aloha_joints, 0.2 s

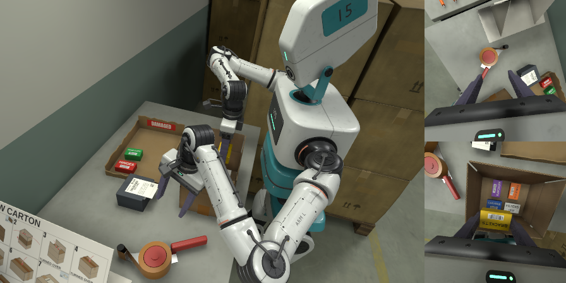R joints 102 13 -83 116 104 -93 -66, 292 5 268, 0 0 -100, -17 -99 0, 79. L joints 74 57 -54 119 81 -107 -64, 445 269 278, 24 0 -97, 85 -49 21, 75. Torso joints 399. Base. Camera 366 755 911, -2 -78 -62, -99 -5 10
[1.297, 1.002, -0.937, 2.069, 1.418, -1.863, -1.123, 0.59, 1.772, 0.218, -1.457, 2.032, 1.815, -1.621, -1.143, 0.62, 0.399, 0.000, 0.000, 0.000]

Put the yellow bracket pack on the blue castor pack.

[1.297, 1.001, -0.936, 2.068, 1.418, -1.863, -1.123, 0.59, 1.750, 0.225, -1.474, 2.042, 1.789, -1.606, -1.145, 0.60, 0.398, 0.000, 0.000, 0.000]
